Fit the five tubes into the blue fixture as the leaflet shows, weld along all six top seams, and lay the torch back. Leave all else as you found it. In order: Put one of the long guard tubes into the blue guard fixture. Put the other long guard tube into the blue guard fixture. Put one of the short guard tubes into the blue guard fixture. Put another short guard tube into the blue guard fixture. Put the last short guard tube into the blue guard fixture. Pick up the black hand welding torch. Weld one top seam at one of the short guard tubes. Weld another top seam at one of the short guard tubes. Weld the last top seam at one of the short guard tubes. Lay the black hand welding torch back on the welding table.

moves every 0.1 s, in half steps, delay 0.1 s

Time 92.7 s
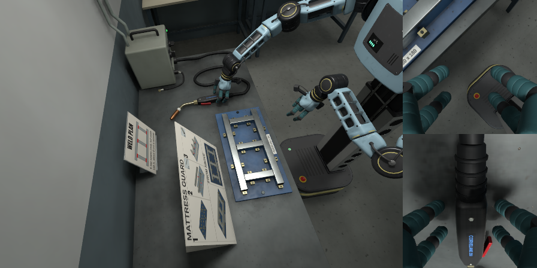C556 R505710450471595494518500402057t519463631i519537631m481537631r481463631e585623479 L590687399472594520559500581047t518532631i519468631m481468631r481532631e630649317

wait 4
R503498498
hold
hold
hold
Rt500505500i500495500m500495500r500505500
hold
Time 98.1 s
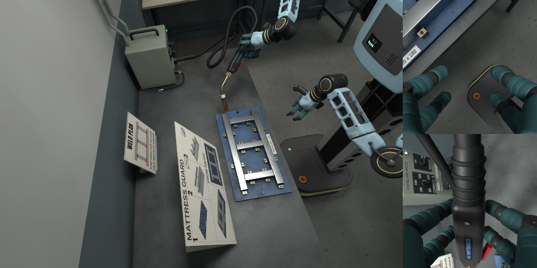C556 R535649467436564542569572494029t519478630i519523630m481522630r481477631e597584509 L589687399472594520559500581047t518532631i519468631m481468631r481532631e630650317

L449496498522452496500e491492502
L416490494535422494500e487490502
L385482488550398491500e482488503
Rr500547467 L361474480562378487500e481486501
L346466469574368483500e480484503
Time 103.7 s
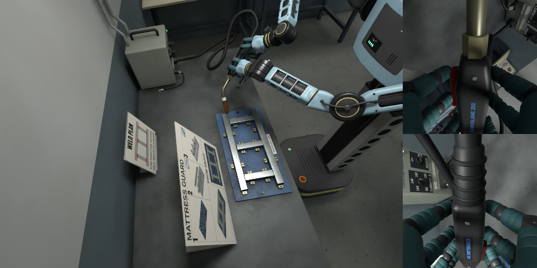C556 R536652465436564542569572494029t519478630i519523630m481522630r481477631e596585507 L526662449465555576426435513039t519528630i519472630m481472631r481527630e606634360

hold
hold
R510506490 L509512488
R513518483 L514524482
R513518483 L514524482
hold
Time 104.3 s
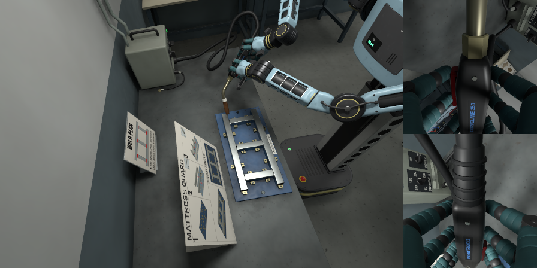C556 R537655464436564542569572494029t519478630i519523630m481522630r481477631e594587505 L527665448465555576426435513039t519528630i519472630m481472631r481527630e607636358

hold
hold
R505492496
L505496494
R504492492
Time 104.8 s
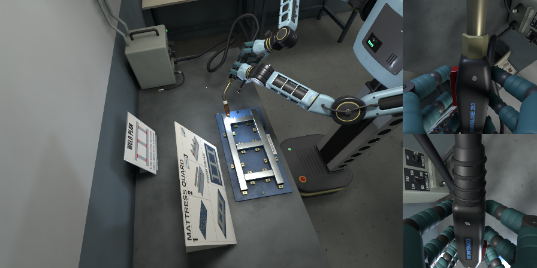C556 R537656463436564542569572494029t519478630i519523630m481522630r481477631e594587505 L527666447465555576426435513039t519528630i519472630m481472631r481527630e608637358

L506496491
R505492494i501455473m501458476r501548462
R505492494 L505496494
R505492494 L505496494
L506496491
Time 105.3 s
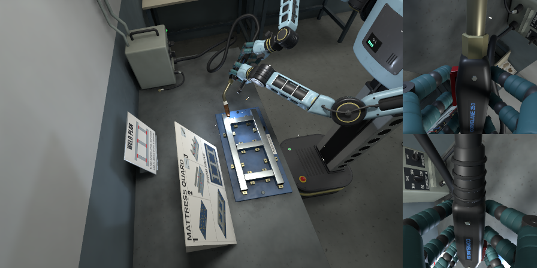C556 R537656463436564542569572494029t519478630i519523630m481522630r481477631e593587504 L527666447465555575426435513039t519527630i519472630m481472631r481527630e608637358

R504490492i501455473m501458476r501547462
Ri501455473m501458476r501547462
R505492494i501455473m501458476r501548462 L505496494
R505492494i501455473m501458476r501548462 L505498494
R505492494i501455473m501458476r501547462 L507498492
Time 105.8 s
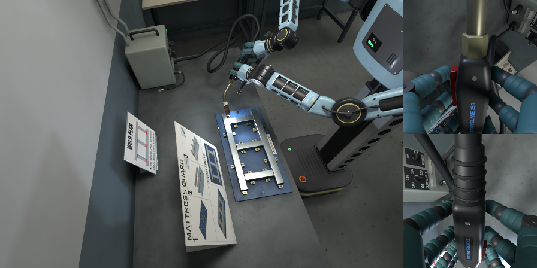C556 R537656462436564542569572494029t519478630i519523630m481522630r481477631e593587504 L527666446465555575426435513039t519527630i519472630m481472631r481527630e608637357

R504492492i501455473m501458476r501547462 L506496491
Rt499531485i501455474m501458477r501548462
R505490494i501455474m501458477r501548462 L505496494
R505492494i501455474m501458477r501547462 L505496494
R505492494i501455473m501458476r501547461 L505496494
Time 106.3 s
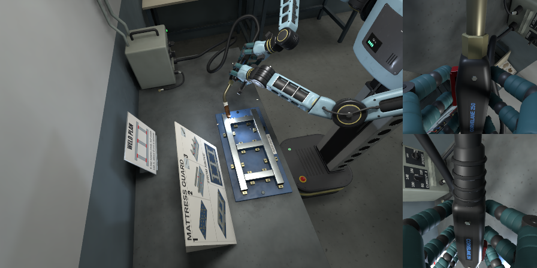C556 R537656461436564542569572494029t518478630i519523630m481522630r481477631e593587503 L527666445465555575426435513039t519527630i519472630m481472631r481527630e608638356

R505492494t500531484i501455473m501458476r501547461 L505496494
R505492494i501455473m501458476r501547461 L505496494
R505492494i501455473m501458476r501547461 L507496492
R505492494i501455473m501458476r501547461
R505492494i501455473m501458476r501547461 L504496492
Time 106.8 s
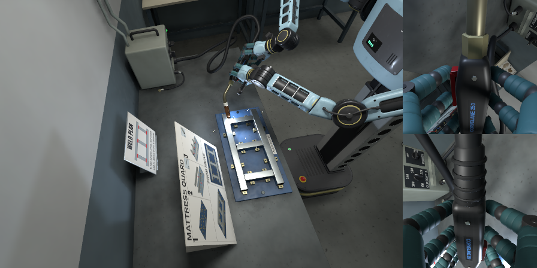C556 R538656460436564542569572494029t519478630i519523630m481522630r481477631e592587503 L527666444465555575426435513039t519527630i519472630m481472631r481527630e608638355

R504492492i501455473m501458476r501547461 L504498492
R504492492i501455473m501458476r501547461
Ri501455473m501458476r501547461 L507496492
R505492494i501455473m501458476r501547461 L507496492
R507492492i501455473m501458476r501547461 L507496492
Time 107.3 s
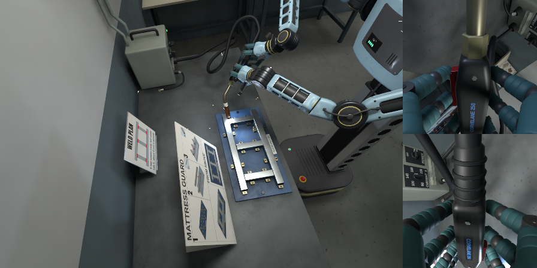C556 R537656460436564542569572494029t519478630i519523630m481522630r481477631e592587502 L527666443465555576426435513039t519527630i519472630m481472631r481527630e608638355

Ri501455473m501458476r501547461
R505492494i501455473m501458476r501547461 L505496494
R504492492i501455473m501458476r501547461 L504496492
Ri501455473m501458476r501547461
R504492492i501455473m501458476r501547461 L505496494
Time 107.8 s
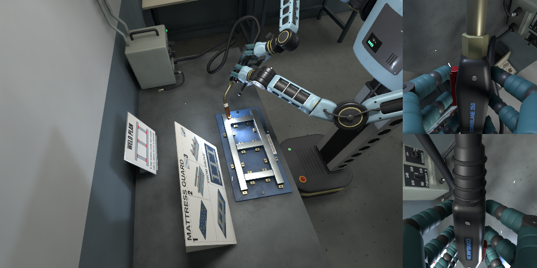C556 R538656459436564542569572494029t519478630i519523630m481522630r481477631e591587501 L527666443465555575426435513039t519527630i519472630m481472631r481527630e608638354

Ri501455473m501458476r501547461 L505496494
R505492494i501455474m501458477r501547461 L507496492
R505492494i501455474m501458477r501547461
R505492494i501455474m501458477r501547461 L507496492
R505492494i501455473m501458476r501547461
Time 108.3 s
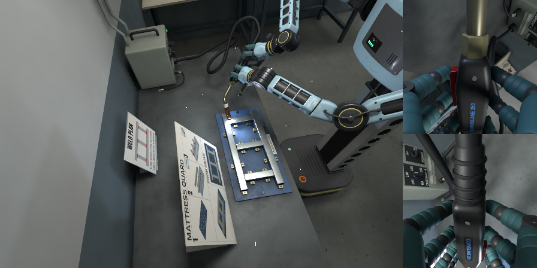C556 R538656458436564542569572494029t519478630i519523630m481522630r481477631e591587501 L528666442465555575426435513039t519527630i519472630m481472631r481527630e608639353

R504492492i501455474m501458477r501547462 L504498492
Ri501455474m501458477r501547461
R505492494i501455474m501458477r501547461 L505496494
Ri501455474m501458477r501547461
Ri501455474m501458477r501547461
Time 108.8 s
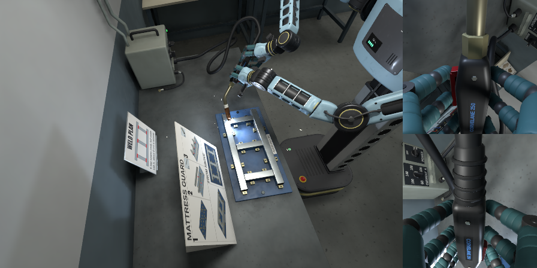C556 R538656457436564542569572494029t519478630i519523630m481522630r481477631e591587500 L527666441465555575426435513039t519527630i519472630m481471631r481527630e608639353

Ri501455474m501458477r501547461
Ri501455474m501458477r501547461
Ri501455474m501458477r501547461
Ri501455474m501458477r501547461
Ri501455474m501458477r501547461
Ri501455474m501458477r501547461
Ri501455474m501458477r501547461
Ri501455474m501458477r501547461
Ri501455474m501458477r501547461
Ri501455474m501458477r501547461
Ri501455474m502458477r501547461
Ri501455474m502458477r501547461
R503486500i501455474m502458477r501547461 L504490499t500494499i500510498m500509498r500491498
R500476507i501455474m502458477r501547461 L500480507t500501500i500501500m500499500r500500501
R503462515507492502500i501455474m502458477r501547461 L508468514502498499500t500502500i500498500m500498500r500502500
R513450518512488499500i501455474m502458477r501547461e522474523 L520458517505494494500t500504500i500496500m500496500r500504500
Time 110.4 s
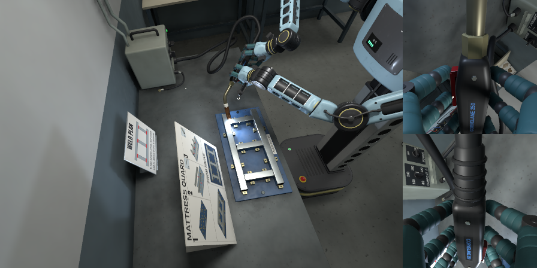C556 R537654459436565542569572494029t519478630i519523630m481522630r481477631e592586502 L527664442465555575425435513042t519529630i519471631m481468631r481529631e608638353

R525440517514484495500i501455474m502458477r501547461e528470529 L535454517509490488500t500510500i500489500m500492500r500511500
R533438515516482491500i501455474m502458477r501547461e530470528 L546452516511486485500t500512501i500488500m500491500r500513500
R535444514517482490500i501455474m502458477r501547461e530476528 L551460515513486483500t500508501i500491500m500492500r500509500e512518496
R535456514519480489500i501455474m502458477r501547461e527482523 L552474517513486483500i500496500m500496500
R531468512517480490500i501455474m502458477r501547461e524490522 L548488515511486485500m500499500
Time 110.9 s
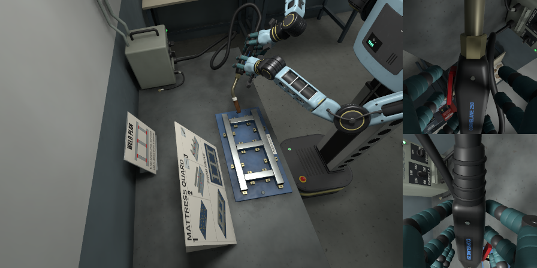C556 R542645463439568541576565504029t519478630i519523630m481522630r481477631e598581508 L535656446464554576419441503065t519541631i519460631m481458631r481540631e609639351

R529480509516482491500i501456474m502458477r501547461e517494517 L543496511509488486500m500501500
R521486505512486496500i501456474m502458477r501547461e510496507 L532500506509490488500
R514490499i502456474m502458477r501547461e505496504
Ri502456474m502458477r501547461e502496499 L512498499m500501500
Ri502456474m502458477r501547461 L506496498
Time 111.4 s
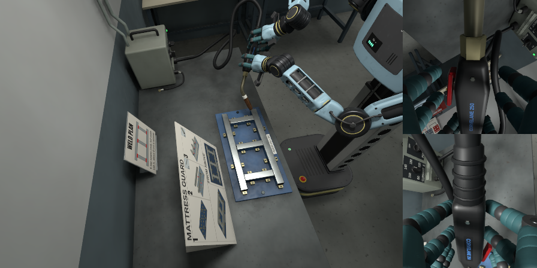C556 R547643465442571540580558514029t519478630i519523630m481522630r481477631e601580512 L541655449462553576414449493066t519541631i519459631m481458631r481541631e612644351

Ri502456474m502458478r501547461
Ri502456474m502458478r501547461
Ri502456474m502458478r501547461
Ri502456474m502458477r501547461
Ri502456474m502458477r501547461 L505498496
Ri502456474m502458477r501547461 L505500496
Ri502456474m502458477r501547461
Ri502456474m502458477r501547461
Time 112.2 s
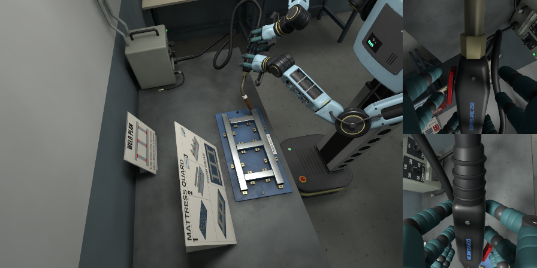C556 R547643465442571540580558514029t519478630i519523630m481522630r481477631e602580511 L541655449462553576414449493066t519541631i519459631m481458631r481541631e612644351

Ri502456474m502458477r501547461
Ri502456475m502458478r501547461
Ri502456475m502458478r501547461
Ri502456475m502458478r501547461 L503498498t500494500i500506500m500506500r500493500
R502494496i502456474m502458477r501547461 L503500498497498500500t500488500i500512500m500512500r500487500
R500496497i502456474m502458477r501547461 L502502499t500488500i500512500m500512500
R499500498i502456475m502458478r501547461 L500504497497498500500t500488500i500512500m500512500r500488500
R502500499i502456475m502458478r501547462 L499504498t500500499i500501500m500503500r500499500
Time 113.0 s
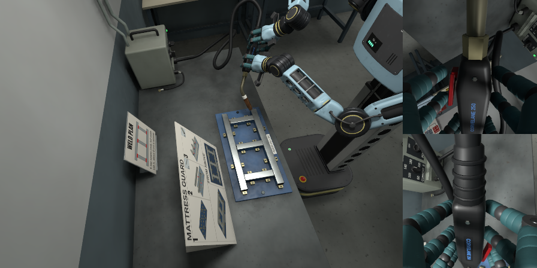C556 R546643465442571540580558514029t519478630i519523630m481522630r481477631e601580511 L541656449462554575414449493044t519530631i519469631m481466631r481530631e612644351

R502500499i502456475m502458478r501547461 L499504498t500496498i500508498m500511498r500492498
R502498499i502456475m502458478r501547461 Lt500490497i500517495m500519495r500483495
Ri502456475m502458478r501547462 L502502499t500487497i500520494m500523494r500479494
Ri502455474m502458478r501547461 Lt500488497m500519494
Ri502455474m502458478r501547461 Lm500518495
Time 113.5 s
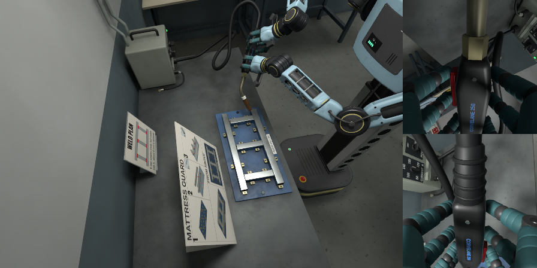C556 R545645466442571540580558514029t519478630i519523630m481522630r481477631e601581511 L540657449462554575414450493039t519528630i519472630m481471631r481527630e612644352

R504492495i502455474m502458478r501547461
Ri502455474m502458478r501547461
Ri502455474m502458478r501547461
Ri502455474m502458478r501547461
Ri502455474m502458478r501547461 L505496496
Ri502455474m502458478r501547461
Ri502455474m502458478r501547461
Ri502455474m502458478r501547461
Ri502455474m502458478r501547461 L505496496
Ri502455474m502458478r501547461
Ri502455474m502458478r501547461
Ri502455474m502458478r501547461
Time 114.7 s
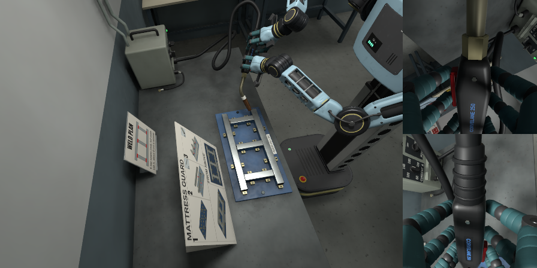C556 R545645466442571540580558514029t519478630i519523630m481522630r481477631e601581511 L540657449462554575414449493039t519527630i519472630m481471631r481527630e612644352

R505492496i502455474m502458478r501547461 L505496496
Ri502455474m502458478r501547461
R504494499i502455474m502458478r501547461
R504496502i502455474m502458478r501547461 L504500502
R502496503i502455474m502458478r501547461e501514504 L502502503
Ri502455474m502458478r501547461
Ri502455474m502458478r501547461
Ri502455474m502458478r501547461
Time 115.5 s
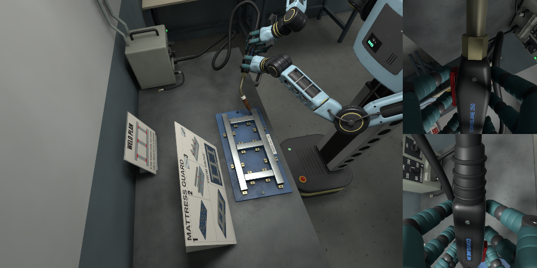C556 R545645467442571540580558514029t519478630i519523630m481522630r481477631e601582512 L540658450462554575414449493039t519527630i519472630m481471631r481527630e612644353

Ri502455474m502458478r501547461
Ri502455474m502458478r501547461
R506494495i502455474m502458478r501547461 L506498495
R513506491i502455474m502458478r501547461 L513510491
R519516486i502455474m502458478r501547461 L519520486
R518514484i502455474m502459478r501547461 L518518484
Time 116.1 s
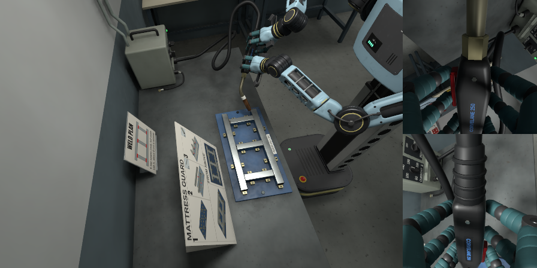C556 R546647466442571540580558514029t519478630i519523630m481522630r481477631e601583512 L540659450462554575414449493039t519527630i519472630m481471631r481527630e613645352

Ri502455474m502459478r501547461 L512508489500500500500
Ri502455474m502459478r501547461
Ri502455474m502459478r501547461
Ri502455474m502459478r501547461 L505496496
R504492495i502455474m502459478r501547461 L505496494
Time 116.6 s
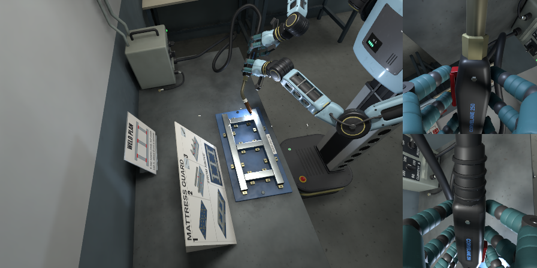C556 R547649465442571540580558514029t519478630i519523630m481522630r481477631e600583511 L542661448462554575414450493039t519527630i519472630m481471631r481527630e614646351

R504492492i502455474m502459478r501547461
Ri502455474m502459478r501547461 L504496492
R505492494i502455474m502459478r501547461 L505496494
R505492494i502455474m502459478r501547461 L505496494
R505492494i502455475m502459479r501547462 L505496494
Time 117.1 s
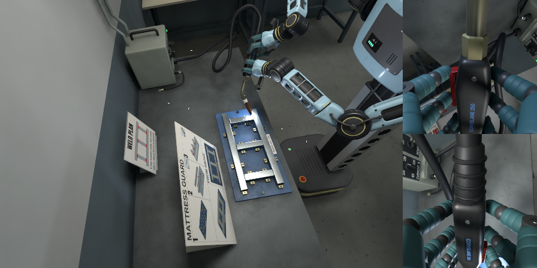C556 R547649464442571540580558514029t519478630i519523630m481522630r481477631e599583511 L542661448462555575414450493039t519527630i519472630m481471631r481527630e614646350

R504492492i502455475m502459479r501547462
Ri502455474m502459478r501547461 L504496492
R504492492i502455474m502459478r501547461
Ri502455474m502459478r501547461 L505496494
R505492494i502455474m502459478r501547461 L505496494
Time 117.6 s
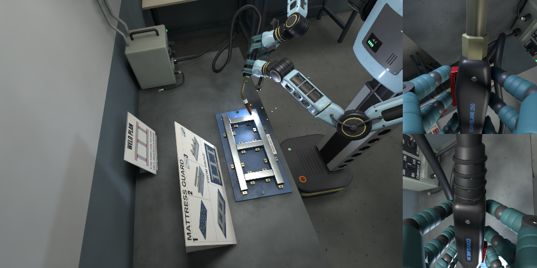C556 R547649463442571540580558514029t519478630i519524630m481522630r481477631e599583510 L542661447462555575414450493039t519527630i519472630m481471631r481527630e614646350

R505492494i502455474m502459478r501547461 L505496494
R507492492i502455474m502459478r501547461 L504496492
R504492492i502455474m502459478r501547461 L504498492
R504492492i502455474m502459478r501547461 L504498492
R504492492i502455474m502459478r501547461
